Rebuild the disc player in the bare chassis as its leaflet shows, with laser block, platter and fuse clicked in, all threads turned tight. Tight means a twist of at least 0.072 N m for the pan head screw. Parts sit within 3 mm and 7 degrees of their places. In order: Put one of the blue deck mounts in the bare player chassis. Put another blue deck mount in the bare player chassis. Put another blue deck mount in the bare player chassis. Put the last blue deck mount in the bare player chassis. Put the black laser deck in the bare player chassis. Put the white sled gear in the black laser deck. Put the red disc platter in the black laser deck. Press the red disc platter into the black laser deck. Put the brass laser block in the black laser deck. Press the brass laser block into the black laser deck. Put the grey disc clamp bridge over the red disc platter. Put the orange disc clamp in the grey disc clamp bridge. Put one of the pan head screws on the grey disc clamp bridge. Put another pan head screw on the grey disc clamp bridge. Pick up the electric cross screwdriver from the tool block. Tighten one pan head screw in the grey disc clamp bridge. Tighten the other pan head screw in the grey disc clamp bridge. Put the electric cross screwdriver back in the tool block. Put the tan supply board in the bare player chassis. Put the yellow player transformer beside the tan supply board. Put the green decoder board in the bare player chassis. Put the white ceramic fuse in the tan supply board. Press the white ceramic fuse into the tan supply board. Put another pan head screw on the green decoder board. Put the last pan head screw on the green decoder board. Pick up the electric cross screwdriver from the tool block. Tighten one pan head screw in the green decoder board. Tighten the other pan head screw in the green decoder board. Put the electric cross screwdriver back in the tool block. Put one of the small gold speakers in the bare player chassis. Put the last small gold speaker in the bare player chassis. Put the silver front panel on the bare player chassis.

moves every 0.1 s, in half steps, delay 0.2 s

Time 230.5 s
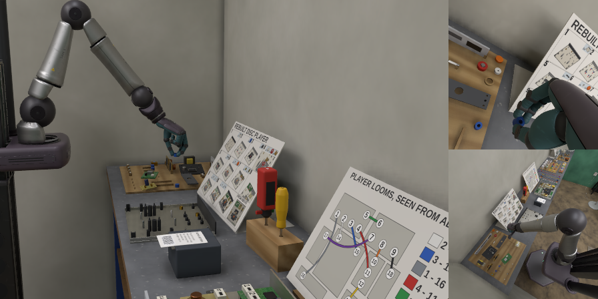C512 R456597692500600500600500503006t515537624i524558625m507558625r490542556l478542551e375477679

R501492358500506500500
R490498350500506500500
R481504345500506500500
R470514340500506500500
R460522339501508498500
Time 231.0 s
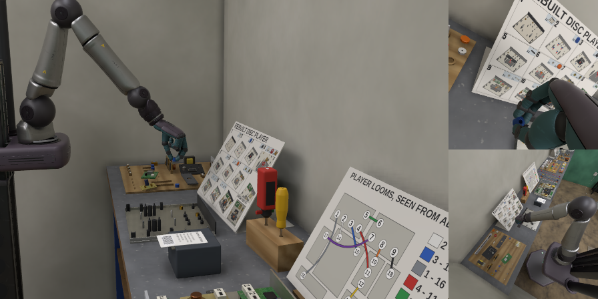C512 R457596663500600500600500499006t515537624i524558625m507558625r490542556l478542551e372477656

R451536342501508498500
R440548349501508498500
R432566361500508500500
R427580377500508500500e491538422
R432588403498508499500e513538443
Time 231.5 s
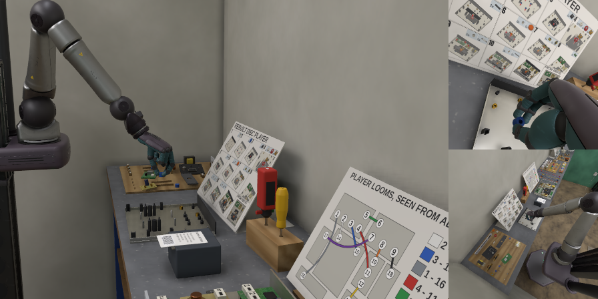C512 R446605629501600501600499494006t515537624i524558625m507558625r490542556l478542551e365483633

R441586427498506499500e531536461
R457576455e543532478
R474560477
R488538492
hold
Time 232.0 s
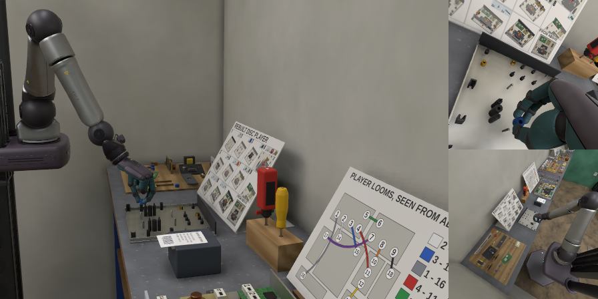C512 R437620618501600500600499491006t515537624i524558625m507558625r490542556l478542551e370490624

hold
hold
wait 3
R499498504
hold
hold
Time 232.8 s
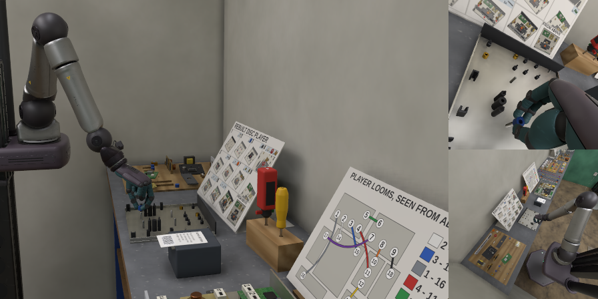C512 R436622617501600500600499490006t515537624i524558625m507558625r490542556l478542551e373491624

hold
Rt503513495m499492496r500501500
hold
hold
R499502502500502500500
R499504502
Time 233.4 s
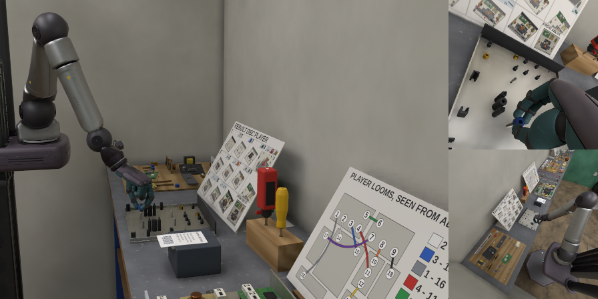C512 R436622618501600500600499491006t516537624i524558625m506557624r490543556l478542551e373491624

R499510504
R497516501
R497522501t501514495m500494497
R498524499
R500530500
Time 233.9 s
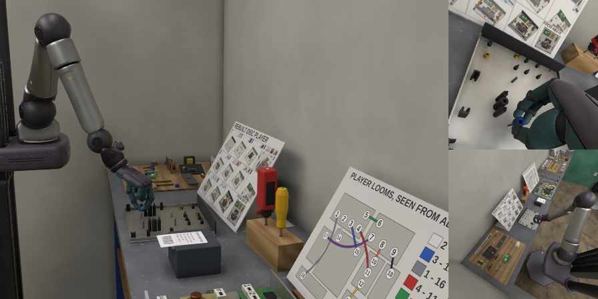C512 R436624618501600500599499490006t517537624i524558625m506557624r490543556l478542551e376492624

R497534501
R497526501
hold
R497504501
Rt500513496
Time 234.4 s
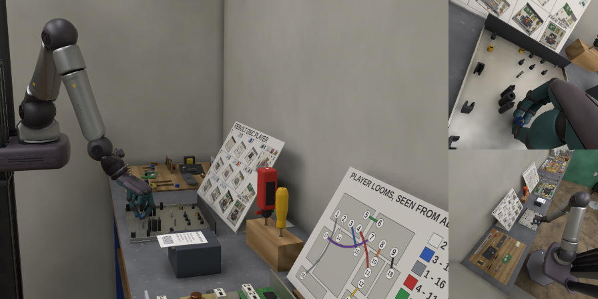C512 R436630618501600500599499490006t516537624i524558625m506558625r490543556l478542551e380496623

hold
hold
Rt501507498i499496499m500497499
Rt501500500i500501500m500499500
Rt501498500i500502500m500502500
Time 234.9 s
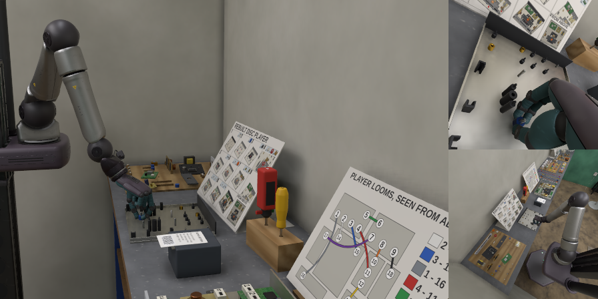C512 R436630618501600500599499490007t515536624i524558625m506558625r490543556l478542551e381496623

Rt500496500i500504500m500504500
Rt500493500i500507500m500507500r500499502l500499501
Rm500508500r500500504l501497503
Rt499496500m500504500r500499503l501498505
Ri500501500r500498506
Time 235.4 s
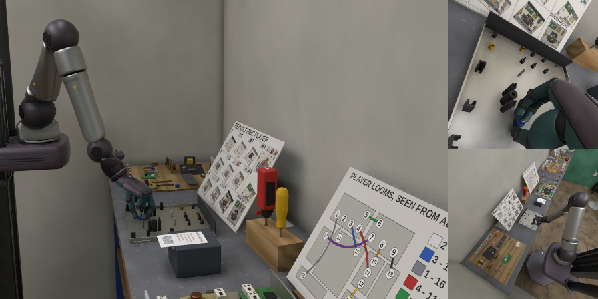C512 R436630618501600500599499490019t516530624i524565625m506564625r490542557l478541551e381496623

Rr500498505l500500502
Rt500499500r500499505l500500502
R500490500r500500502
R499472502r500500502l501500502
R502454515500498500500
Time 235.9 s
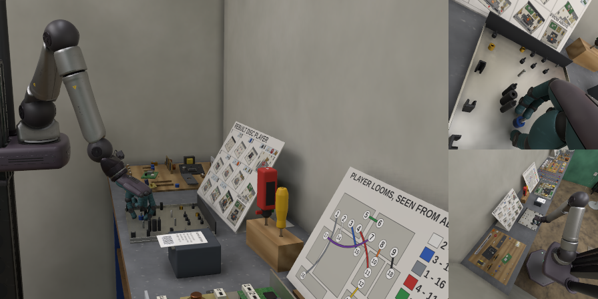C512 R436630618501600500599499490024t515528624i524567625m506567625r490540565l478539557e381496623

R505442539500496500500l500500502
R511440573500494500500
R518440608500490500500l500500501
R525444636500488500500
R527448649500488500500
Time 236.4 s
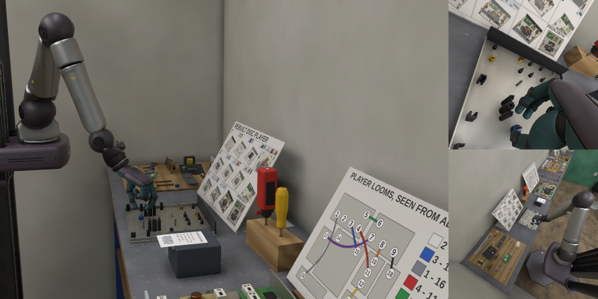C512 R438621624501600500600499492024t515527624i523566625m506567625r490540566l478539559e376488632

R529456656501488503500
R530464658501488503500
R532472659500488500500
R532480659500488500500
R534488659500488500500
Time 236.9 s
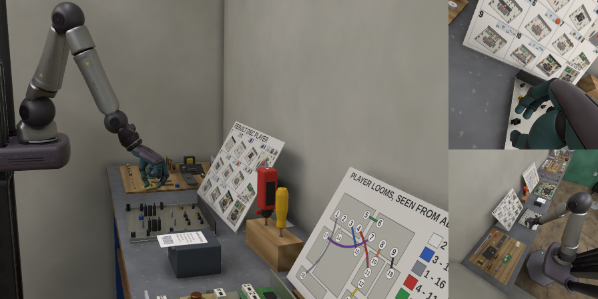C512 R444612655500600500600500500024t515527624i524566625m506567625r490540566l478539559e380480656

R535498662500488500500
R534512659500490500500
R533526655500492500500
R532538638500494500500
R527548613
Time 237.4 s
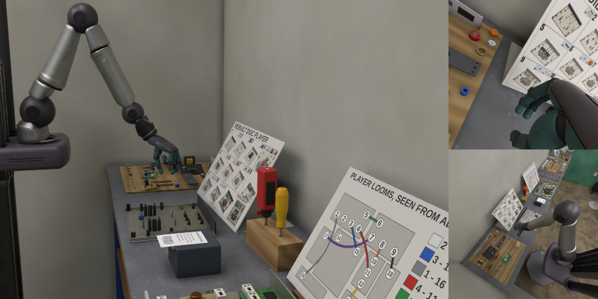C512 R451611687500600500600500508024t515527624i524566625m506567625r490540566l478539559e385482681

R519550581
R510548547
R504536522
R500522506
hold
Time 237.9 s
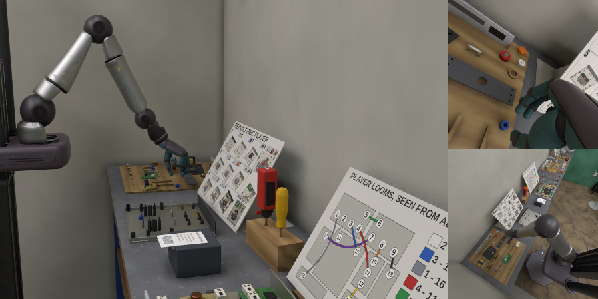C512 R456622706499600500600501510024t515527624i524567625m506567625r490540566l478539559e391491698

hold
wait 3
R499498496
hold
R499498496
hold
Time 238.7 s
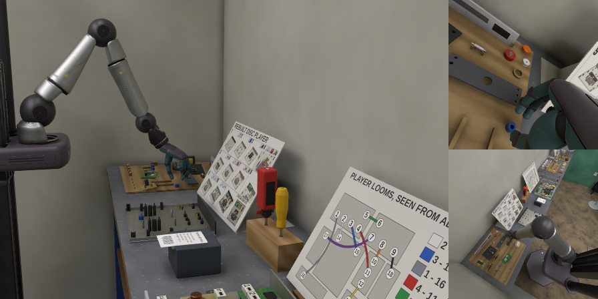C512 R456623706500600500600500510024t515527624i524567625m506567625r490540566l478539559e392491698

hold
R497514497
R497528495500498500500
R497540495
R497538497
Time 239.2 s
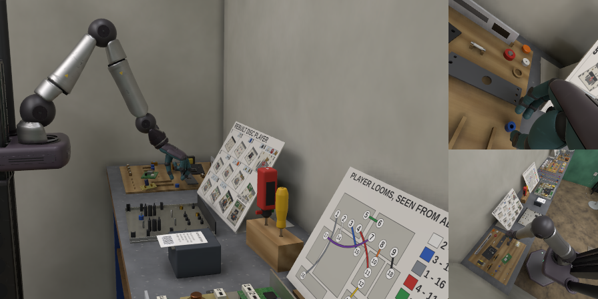C512 R456624706500600500600500510024t515527624i524567625m506567625r490540566l478539559e393493698

R496528499
R496514499
R499504497501500498500
hold
hold
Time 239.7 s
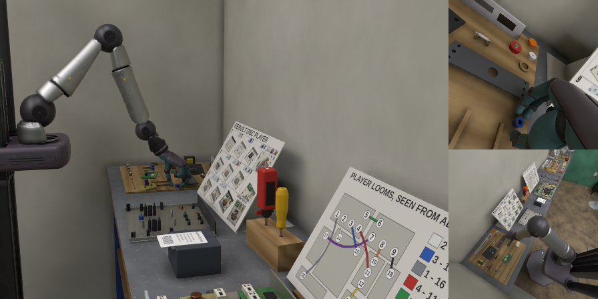C512 R456630706500600500599500511024t515527624i524567625m506567625r490540566l478539559e397496698

hold
Rt500504500i500495500m500496500
hold
Rt500504500i500495500m500496500
Rt500504500i500495500m500496500
Rt500504500i500495500m500496500
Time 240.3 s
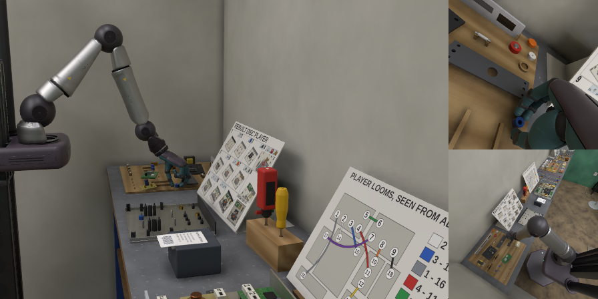C512 R456630706500600500599500511016t515531624i524562625m506563625r490540566l478539559e397496698

Rt500504500i500494500m500495500
Rt500502500i500494500m500495500
Rt500501500i500498500m499500500
Rt501507498i499497499m500499499r500500499
Rt501514495i498495497m500496497r500500497l501500498
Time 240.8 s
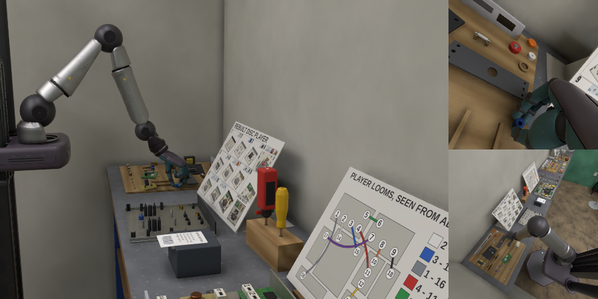C512 R456630706500600500599500511009t515533625i524556626m506558626r490540566l478539559e397496698

Rt501515495i498494497m500494497
Rt501510497m500495498r500500497l501501497
Rr500500497
Rr500500497l501500498
Rt502510497r500500497l500500498
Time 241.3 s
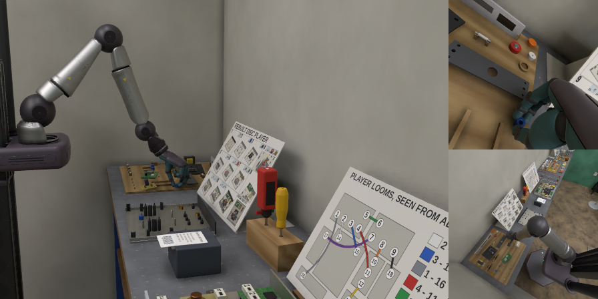C512 R456630706500600500599500511007t515535624i524556625m507558625r490540562l479540556e397496698

Rt502511497m499495498r500500497l500500498
Rl500500498
Rr500501497l500501498
R499494497t501512496i499493498l500501498
R499476497
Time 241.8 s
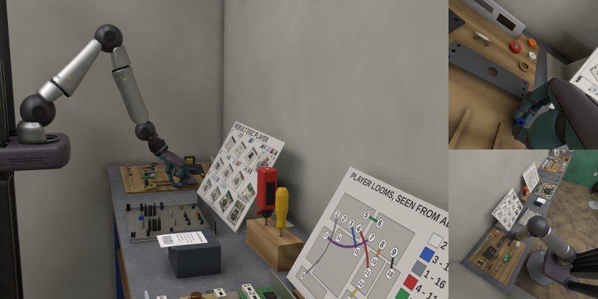C512 R456630706500600500599500511007t515536624i524556625m506558625r490541558l479540552e397496698

R499450497m500495498r500501499l500501499
R501414498t502512496i498492497
R501382498t502513496r499502499
R504356495m500494497
R504340487t502513495
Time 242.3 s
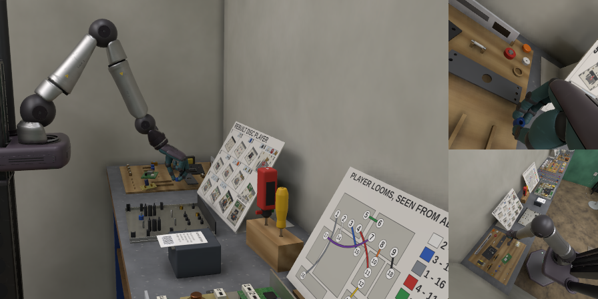C512 R456619706500600500599500511006t515536624i524556626m506558625r490542556l478542551e389489696

R506334473t502514495
R508338454
R505362424
R499392395
R487432366
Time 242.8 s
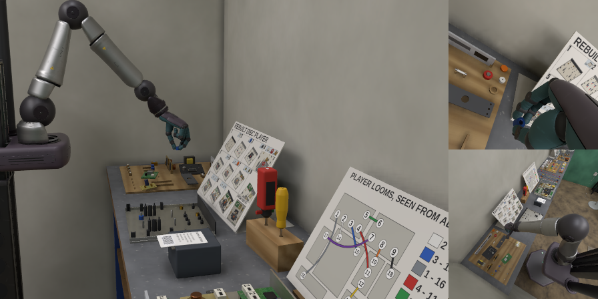C512 R458587700501600500599499511006t515536624i524556626m506558625r490543556l478542551e367475686

R476462350
R465488338
R460504334
R456516333
R454524333500498500500
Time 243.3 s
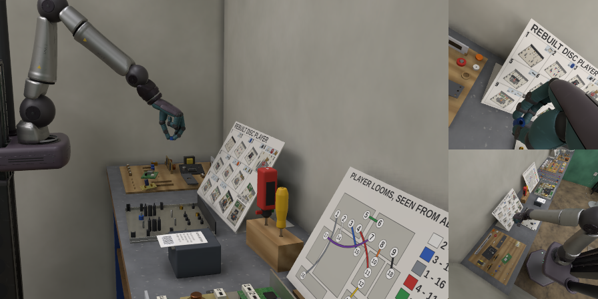C512 R452579667500600500599500510006t515536624i524556626m506558625r490543556l478542551e358472670

R453534335500492500500
R455542335500484500500e528514431
R460550339501476498500e543522417
R465560344501470498500
R471572351499464497500
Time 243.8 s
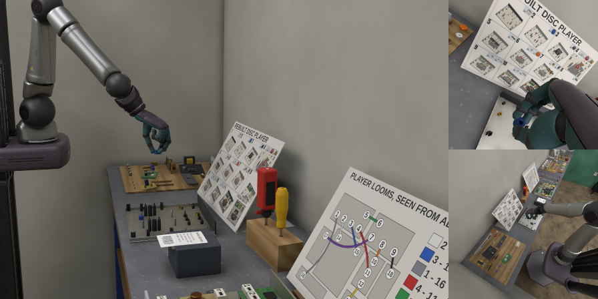C512 R443587635500600500598500519006t515536624i524556626m506558625r490543556l478542551e361473657

R477584359498460499500
R486596370498458499500
R493608382498458499500
R499614403501462498500
R502612425501466498500
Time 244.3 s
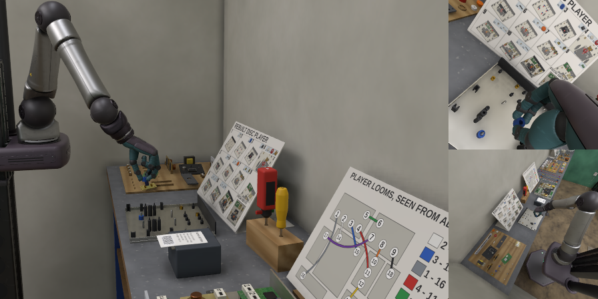C512 R440603610500600500590500543006t515536624i524556626m506558625r490543556l478542551e373486632

R504596453
R503576476498488499500
R501546490
R499522497
R498506499
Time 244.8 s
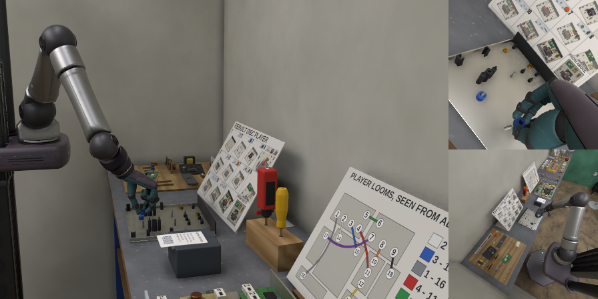C512 R441622599500600500583500556006t515536624i524556626m506558625r490543556l478542551e380501617

hold
hold
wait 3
R499498504t503514495i498491496
hold
hold
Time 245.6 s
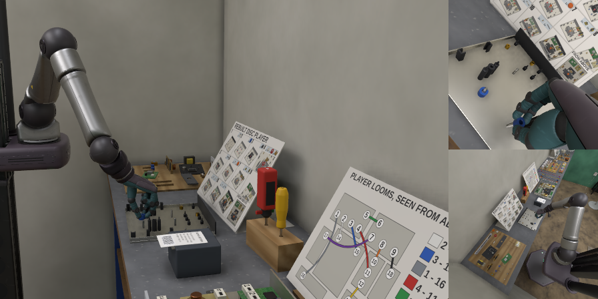C512 R441623599500600500583500556006t515536624i524556625m506558625r490543556l478542551e380502616

hold
R499500504503500499500
R499502504
R497508501
R497514501
R497522501
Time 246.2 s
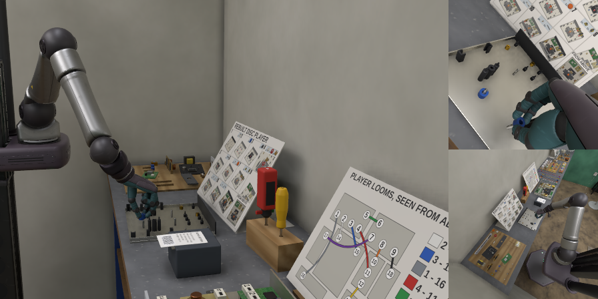C512 R441623600501600501583499556006t516536624i524556625m506558625r490543556l478542551e380502616

R499526502
R499532502
R497532501
R497526503
hold
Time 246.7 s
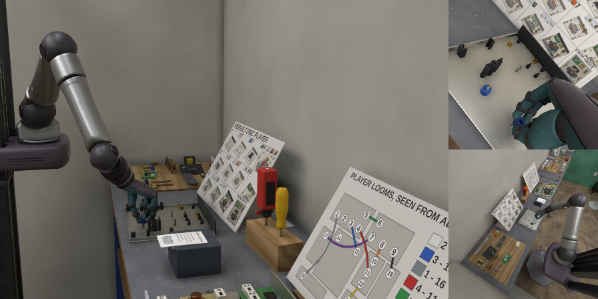C512 R441628599501600501583499556006t516536624i524556625m506557625r490543556l478542551e382506613

hold
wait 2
Rt501507498i499496499m500497499
Rt501500500i500499500m500499500
Rt500498500i500502500m500502500
Rt500496500i500504500m500504500
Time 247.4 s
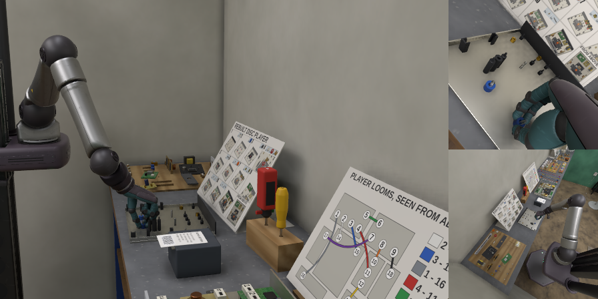C512 R441631600501600501583499556007t516535624i525556625m506558625r490543556l478542551e382507612

Rt500493500i500510500m500508500r500499502l500499501
Rt500492500i499509500m500508500r501497503l500500503
Rt500492500i499505500m500504500r500498506l500499503
Rt500493501r500499504l501497504
Rr500500503l501498504
